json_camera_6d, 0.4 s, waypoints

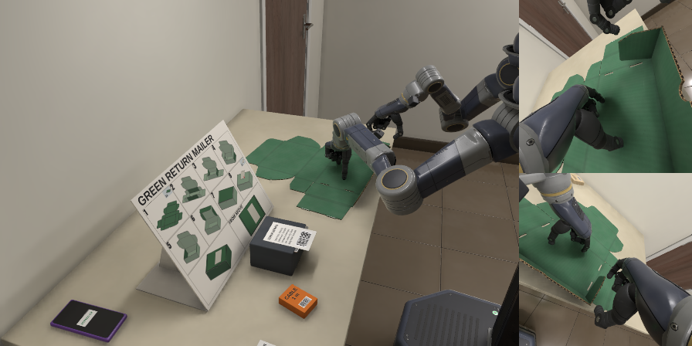R 424 -126 1440, 4 86 51, -90 -20 39, 40, tips 15 9 115, 15 84 117, 6 44 75, -10 41 66, -21 39 60. L 275 -16 1425, 1 86 52, -2 52 -86, 55, tips 20 1 124, 15 -95 125, 6 -43 74, -10 -41 66, -22 -39 60. Base. Camera 742, -2 -86 -51
{"right": {"position": [0.424, -0.126, 1.440], "rotation": [-0.437, 0.474, -0.765, -0.899, -0.196, 0.392], "gripper": 0.040, "thumb": [0.015, 0.009, 0.115], "index": [0.015, 0.084, 0.117], "middle": [0.006, 0.044, 0.075], "ring": [-0.010, 0.041, 0.066], "little": [-0.021, 0.039, 0.060]}, "left": {"position": [0.275, -0.016, 1.425], "rotation": [1.000, -0.002, -0.024, -0.019, 0.516, -0.856], "gripper": 0.055, "thumb": [0.020, 0.001, 0.124], "index": [0.015, -0.095, 0.125], "middle": [0.006, -0.043, 0.074], "ring": [-0.010, -0.041, 0.066], "little": [-0.022, -0.039, 0.060]}, "base": [0.000, 0.000, 0.000]}

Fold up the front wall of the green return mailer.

{"right": {"position": [0.421, -0.118, 1.435], "rotation": [-0.441, 0.473, -0.763, -0.897, -0.197, 0.396], "gripper": 0.035, "thumb": [0.015, 0.013, 0.110], "index": [0.015, 0.080, 0.110], "middle": [0.006, 0.044, 0.075], "ring": [-0.010, 0.041, 0.066], "little": [-0.021, 0.039, 0.060]}, "left": {"position": [0.278, -0.005, 1.428], "rotation": [1.000, -0.014, -0.024, -0.013, 0.512, -0.859], "gripper": 0.054, "thumb": [0.023, 0.001, 0.126], "index": [0.015, -0.094, 0.127], "middle": [0.006, -0.043, 0.073], "ring": [-0.010, -0.041, 0.066], "little": [-0.021, -0.039, 0.059]}, "base": [0.000, 0.000, 0.000]}
